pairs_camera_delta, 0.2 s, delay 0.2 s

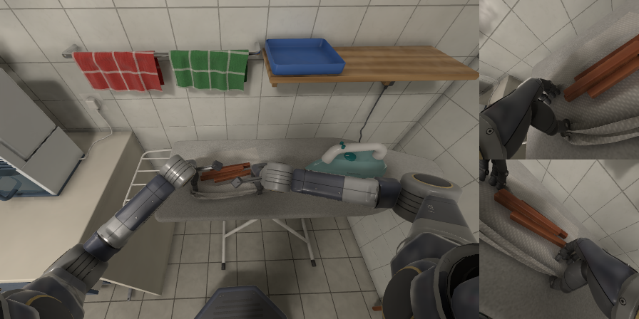R 64 97 701, 0 66 75, -16 -74 65, 42, tips 16 22 124, 21 72 124, 4 85 124, -13 78 122, -28 80 109. L -166 84 712, 1 67 75, 24 72 -65, 60, tips 15 -16 124, 21 -92 124, 4 -91 124, -13 -82 122, -27 -84 109. Base. Camera 1494, 0 -64 -77

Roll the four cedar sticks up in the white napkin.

R: position x=+1 y=+7 z=-3 rotation rx=-0.1 ry=+0.0 rz=+0.1 grip=-25 thumb thumb_x=+0 thumb_y=+11 thumb_z=-2 index index_x=+0 index_y=-13 index_z=-1 middle middle_x=+0 middle_y=-14 middle_z=+0 ring ring_x=+0 ring_y=-13 ring_z=+0 little little_x=+0 little_y=-12 little_z=+0 | L: position x=+1 y=+7 z=-2 rotation rx=-0.3 ry=-0.4 rz=-0.3 grip=-18 thumb thumb_x=+0 thumb_y=+4 thumb_z=+0 index index_x=+0 index_y=+10 index_z=+2 middle middle_x=+0 middle_y=+10 middle_z=+2 ring ring_x=+0 ring_y=-1 ring_z=+0 little little_x=-1 little_y=+0 little_z=+0 | base forward=+0 left=+0 turn_left=+0.0
